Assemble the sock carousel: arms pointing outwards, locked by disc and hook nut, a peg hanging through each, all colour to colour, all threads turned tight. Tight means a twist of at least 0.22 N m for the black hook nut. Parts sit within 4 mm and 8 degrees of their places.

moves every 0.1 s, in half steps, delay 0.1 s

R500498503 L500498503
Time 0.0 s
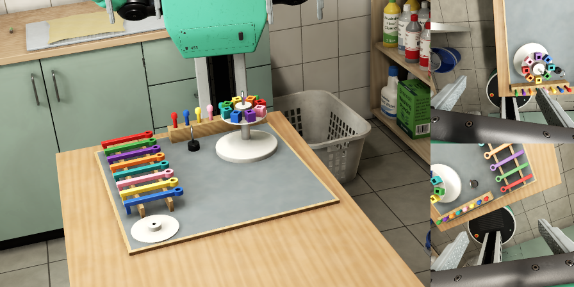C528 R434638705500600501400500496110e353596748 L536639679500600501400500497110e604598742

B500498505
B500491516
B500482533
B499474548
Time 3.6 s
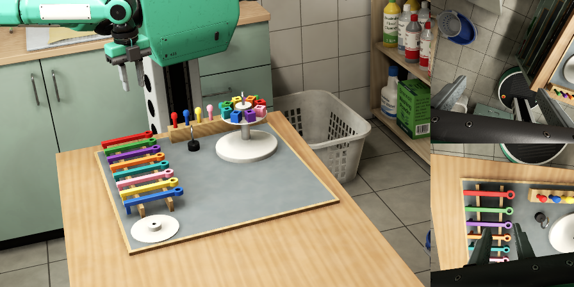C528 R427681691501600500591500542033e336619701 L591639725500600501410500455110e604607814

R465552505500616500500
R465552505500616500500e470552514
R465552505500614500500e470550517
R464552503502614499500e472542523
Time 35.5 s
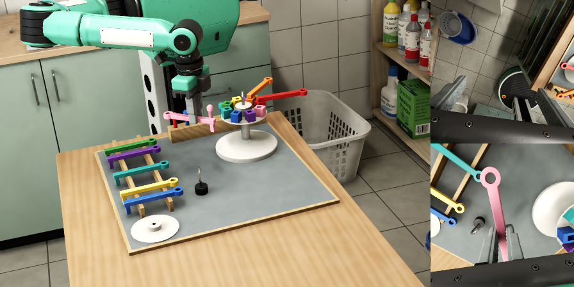C528 R471689653500600500535500594013e381625675 L592639725500600501411500455110e605607815

R562466530500386500500
R562466530500386500500e562492494
R562466530500386500500
R561466531497386500500
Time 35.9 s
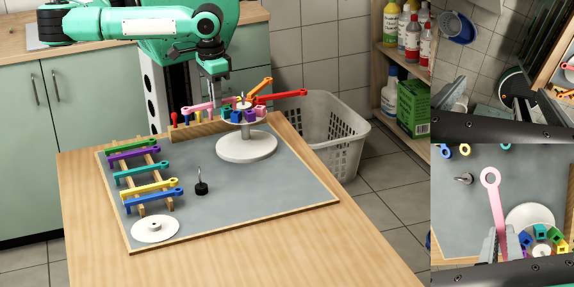C528 R485682659500600500455500589013e393624673 L592639725500600501410500455110e605607815

R559470529497388500500
R559474529500388500500
R561480528500388500500e568504502
R561488528498386501500e565504504
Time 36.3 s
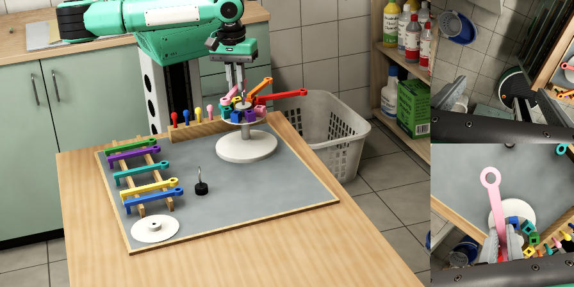C528 R498676665500600500404500527013e405624672 L592639725500600501411500455110e605607815

R559496529497386500500e568510505
R559514529500388500500e565520504
R558530528500392500500
R549546522500406500500
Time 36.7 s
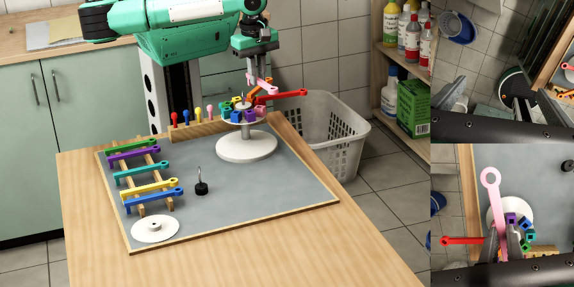C528 R512675671500600500415500447013e419626673 L592639726500600501410500455110e605607815

R538554518499424498500
R522548511499454498500
R507536505499480498500
R498518501
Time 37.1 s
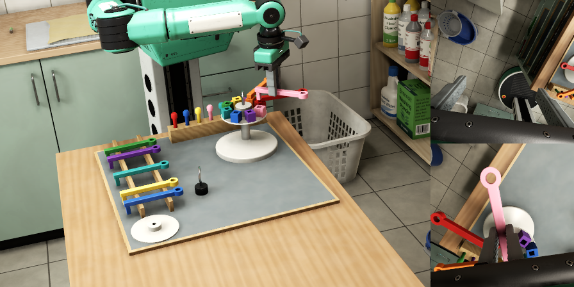C528 R521686675500600500455500411013e427633674 L592639725500600501411500455110e605607815

R496506501
R497498503500500500500
hold
hold
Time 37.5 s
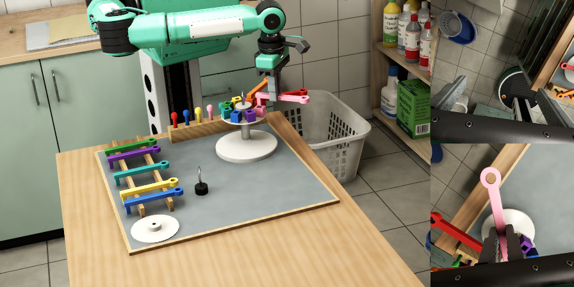C528 R521689675500600500457500410013e427634674 L592639725500600501410500455110e605607815

R497498500
R496498498
R493498498
R494498499
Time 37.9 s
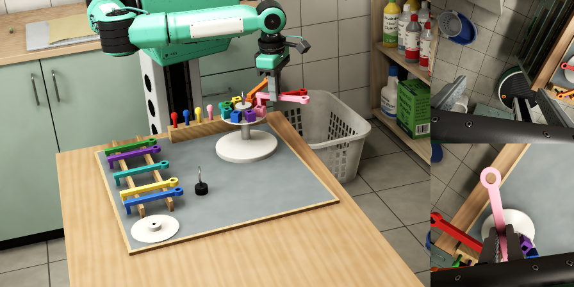C528 R521689674500600500457500410013e427634674 L592639725500600501411500455110e605607815

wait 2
R497500500
R496504501
R496508501
R496510501
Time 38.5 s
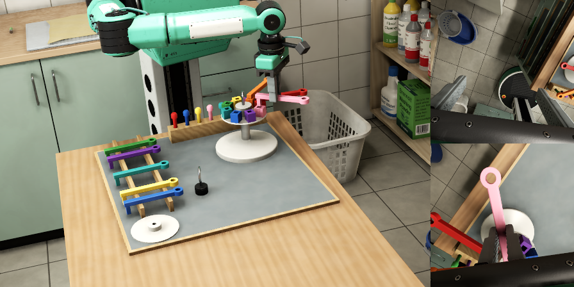C528 R520689674500600500457500410013e427635673 L592639725500600501411500455110e605607815

R497510500
R497510500
R497510500
R496510501
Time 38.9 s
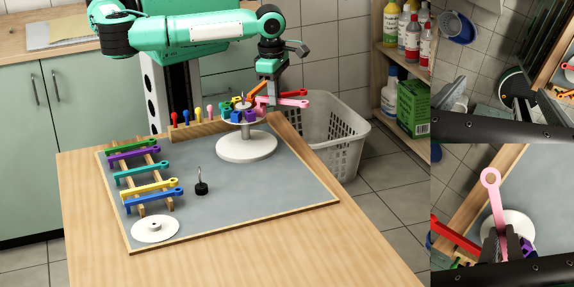C528 R520691674500600500457500410013e427636673 L592639726500600501411500455110e605607815

R496510501
R497510500
R497510500
R497510500
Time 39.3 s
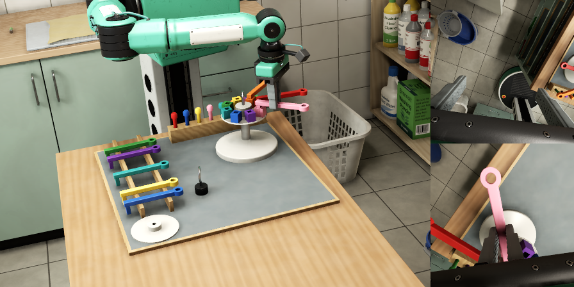C528 R520694674500600500457500410013e427637673 L592639725500600501411500455110e605607815

R497508500
hold
hold
R497498500
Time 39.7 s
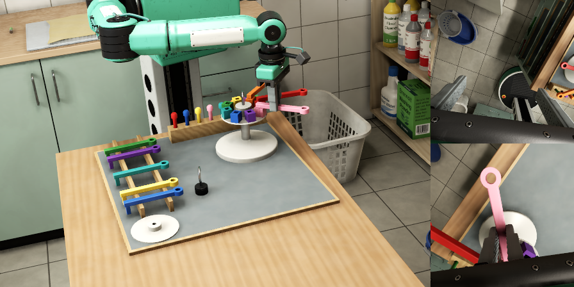C528 R520695674500600500457500410013e427638673 L592639726500600501411500455110e605607815

hold
hold
R497498500500500500500
hold
hold
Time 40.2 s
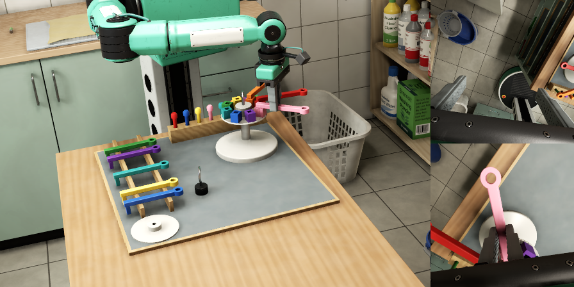C528 R520695674500600501457501410013e427638673 L592639725500600501410500455110e605607815

hold
hold
R497498503499500498514
hold
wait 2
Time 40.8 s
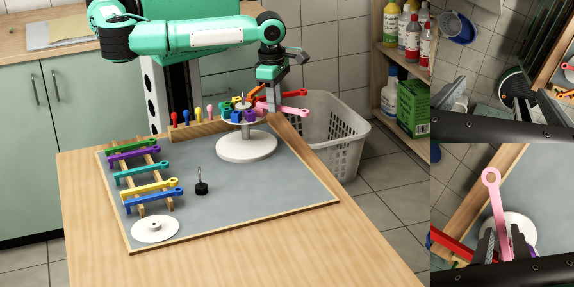C528 R520695674501600500457500410027e427638673 L592639725500600501410500455110e605607815

R497492503
R494470505500498500500
R488450514500496500500
R473442537500494500500
R458448562500492500503
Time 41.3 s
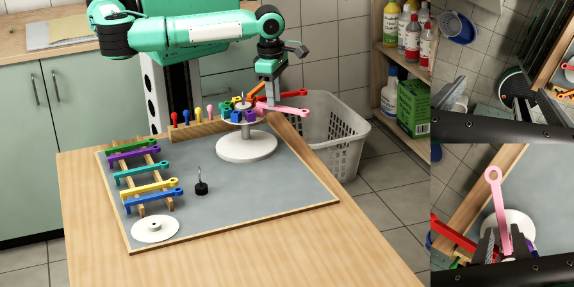C528 R519690675501600500458500409027e426635673 L592639725500600501410500455110e605607815

R442458585500488500500
R432474598500484500500
R430502605500484500500e463492496
R432528604501484502500
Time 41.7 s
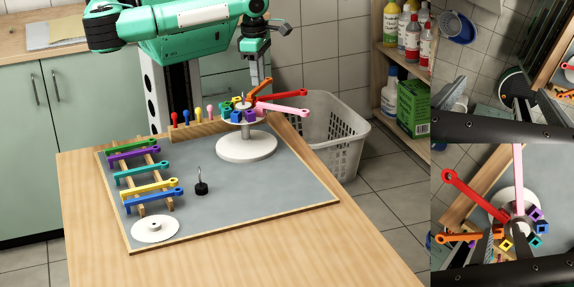C528 R509682691501600500466500406030e418631672 L592639726500600501411500455110e605607815

R439550593501486502500
R446566582501488502500
R456574564501490502500
R466574548501492502500
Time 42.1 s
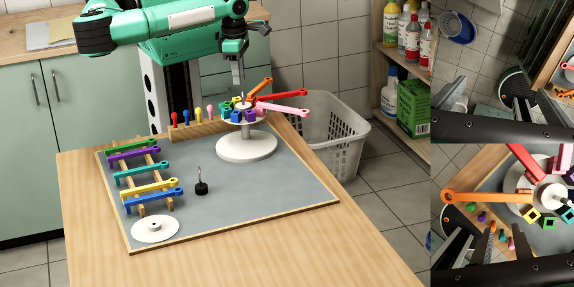C528 R496691711500600499475499403030e413634671 L592639726500600501411500455110e605607815

R479558528
R490540513502498499500
R497518505
R497504503
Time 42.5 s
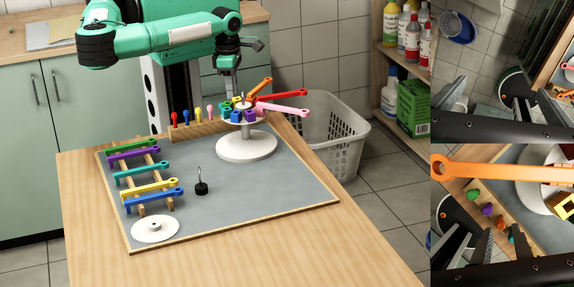C528 R492703718500600500479500402030e413641670 L592639725500600501410500455110e605607815

hold
hold
R498514501
R497528503
R497528503
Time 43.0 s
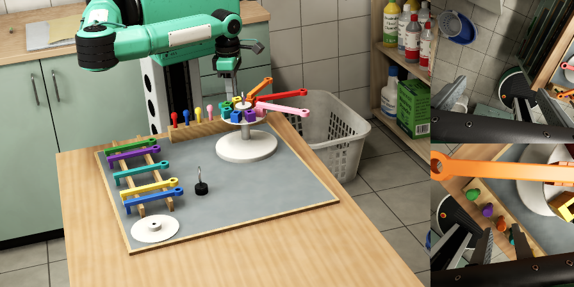C528 R492705718500600500479500402030e413642670 L592639726500600501410500455110e605607815

R497518503500500500496e503504500
hold
R498500501498500501474
R498498501
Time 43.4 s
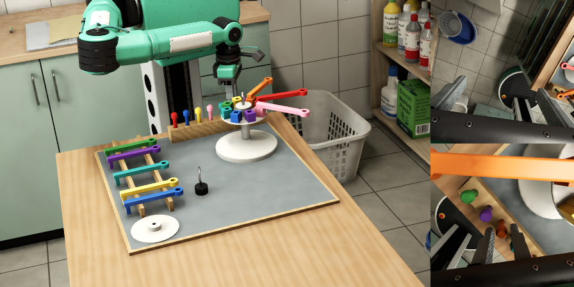C528 R491710718500600500479500402026e413644670 L592639725500600501411500455110e605607815

hold
hold
R497494500
R497470500
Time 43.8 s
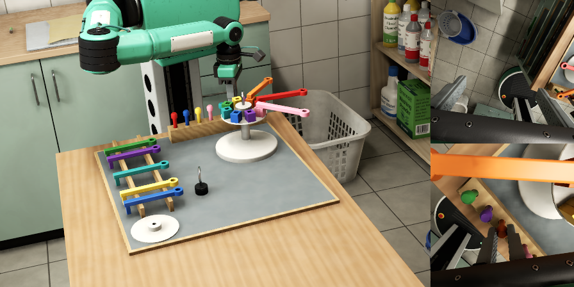C528 R492710718499600500479500402016e414644670 L592639725500600501411500455110e605607815

R497440503
R497410503
R500392503
R508398507
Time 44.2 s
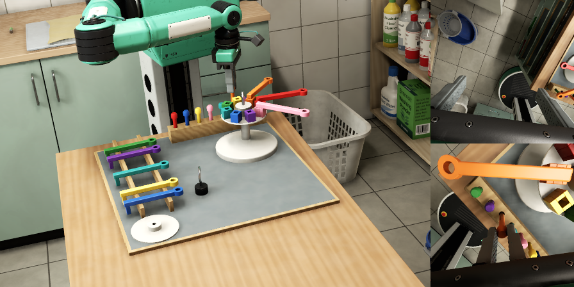C528 R492696718500600500479499402016e413638671 L592639725500600501410500455110e605607815

R520414512
R549432522497500500500e559452519
R575444532496500501500
R588450539494500502500
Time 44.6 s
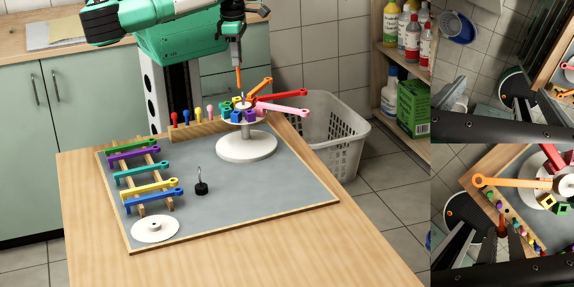C528 R499679721499600498479498402016e418627673 L591639725500600501411500455110e605607815

R585454539494500502500
R569466532496500501500
R549484522497500500500
R526506513497500500500
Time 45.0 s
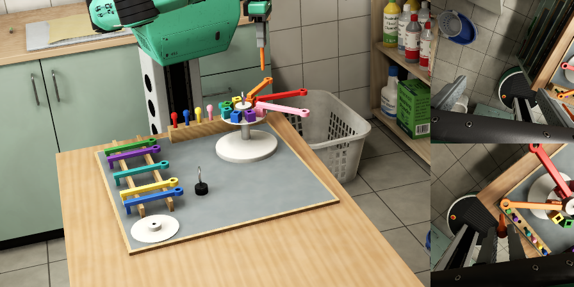C528 R516671728497600495479494402016e438619681 L592639726500600501411500455110e605607815

R511518504
R503516503
R498506501
hold
